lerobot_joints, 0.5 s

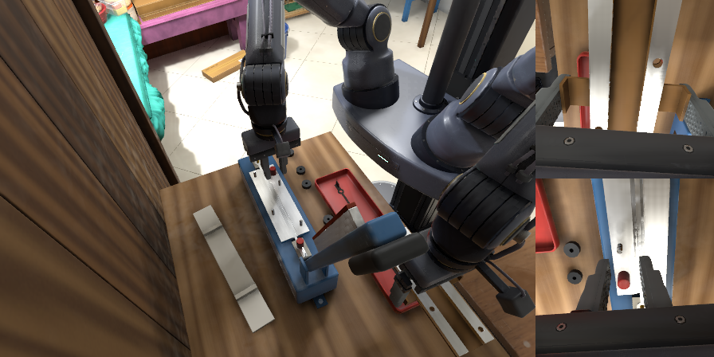R joints -10 49 31 89 -44 67 -24, 465 13 123, 1 0 -100, 99 -12 1, 28. L joints 26 14 5 110 -25 52 -104, 377 373 124, 0 0 -100, 99 -13 0, 103. Torso joints 513. Base. Camera 658 457 666, -24 -60 -76, -88 47 -10
{"right_j1.pos": -10.4, "right_j2.pos": 49.1, "right_j3.pos": 30.7, "right_j4.pos": 88.6, "right_j5.pos": -43.5, "right_j6.pos": 66.7, "right_j7.pos": -24.3, "right_grip.pos": 25, "left_j1.pos": 25.6, "left_j2.pos": 13.5, "left_j3.pos": 4.6, "left_j4.pos": 109.9, "left_j5.pos": -25.3, "left_j6.pos": 51.8, "left_j7.pos": -103.8, "left_grip.pos": 94, "t1.pos": 513.1, "forward.pos": 0.0, "left.pos": 0.0, "turn_left.pos": 0.0}

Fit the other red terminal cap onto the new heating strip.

{"right_j1.pos": -7.0, "right_j2.pos": 46.1, "right_j3.pos": 30.3, "right_j4.pos": 93.0, "right_j5.pos": -43.2, "right_j6.pos": 64.9, "right_j7.pos": -25.6, "right_grip.pos": 25, "left_j1.pos": 25.6, "left_j2.pos": 13.5, "left_j3.pos": 4.6, "left_j4.pos": 109.9, "left_j5.pos": -25.4, "left_j6.pos": 51.9, "left_j7.pos": -103.7, "left_grip.pos": 85, "t1.pos": 513.1, "forward.pos": -0.2, "left.pos": -0.1, "turn_left.pos": 0.0}
